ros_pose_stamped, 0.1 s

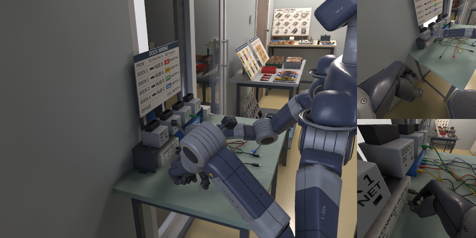R 674 -223 34, 56 -1 -83, -2 -100 0, 1, tips 16 34 125, 16 55 127, 6 45 62, -10 43 55, -22 42 50. L 364 302 273, -16 -34 -93, -91 42 0, 14, tips 15 -26 124, 16 -68 126, 6 -43 74, -10 -41 66, -21 -39 59. Base. Camera 119 891 714, 41 -83 -38, -90 -42 -6
right_pose: {position: {x: 0.6743, y: -0.2228, z: 0.0338}, orientation: {x: 0.957, y: -0.009, z: 0.290, w: 0.004}}
right_gripper: {position: 0.0013}
right_thumb: {thumb_x: 0.0163, thumb_y: 0.0336, thumb_z: 0.1249}
right_index: {index_x: 0.0165, index_y: 0.0550, index_z: 0.1265}
right_middle: {middle_x: 0.0064, middle_y: 0.0448, middle_z: 0.0623}
right_ring: {ring_x: -0.0099, ring_y: 0.0431, ring_z: 0.0553}
right_little: {little_x: -0.0219, little_y: 0.0422, little_z: 0.0503}
left_pose: {position: {x: 0.3636, y: 0.3017, z: 0.2732}, orientation: {x: 0.528, y: -0.827, z: 0.104, w: 0.161}}
left_gripper: {position: 0.0141}
left_thumb: {thumb_x: 0.0145, thumb_y: -0.0265, thumb_z: 0.1242}
left_index: {index_x: 0.0155, index_y: -0.0679, index_z: 0.1258}
left_middle: {middle_x: 0.0060, middle_y: -0.0433, middle_z: 0.0743}
left_ring: {ring_x: -0.0097, ring_y: -0.0406, ring_z: 0.0656}
left_little: {little_x: -0.0210, little_y: -0.0394, little_z: 0.0593}
base: {forward: 0.0000, left: 0.0000, turn_left: 0.000}

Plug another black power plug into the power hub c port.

right_pose: {position: {x: 0.6801, y: -0.2219, z: 0.0358}, orientation: {x: 0.955, y: -0.012, z: 0.295, w: 0.005}}
right_gripper: {position: 0.0000}
right_thumb: {thumb_x: 0.0178, thumb_y: 0.0491, thumb_z: 0.1199}
right_index: {index_x: 0.0195, index_y: 0.0370, index_z: 0.1195}
right_middle: {middle_x: 0.0064, middle_y: 0.0446, middle_z: 0.0631}
right_ring: {ring_x: -0.0108, ring_y: 0.0437, ring_z: 0.0552}
right_little: {little_x: -0.0215, little_y: 0.0422, little_z: 0.0504}
left_pose: {position: {x: 0.3637, y: 0.3017, z: 0.2731}, orientation: {x: 0.528, y: -0.827, z: 0.104, w: 0.160}}
left_thumb: {thumb_x: 0.0147, thumb_y: -0.0268, thumb_z: 0.1242}
left_index: {index_x: 0.0154, index_y: -0.0681, index_z: 0.1258}
left_middle: {middle_x: 0.0059, middle_y: -0.0435, middle_z: 0.0740}
left_ring: {ring_x: -0.0097, ring_y: -0.0406, ring_z: 0.0655}
left_little: {little_x: -0.0208, little_y: -0.0394, little_z: 0.0594}
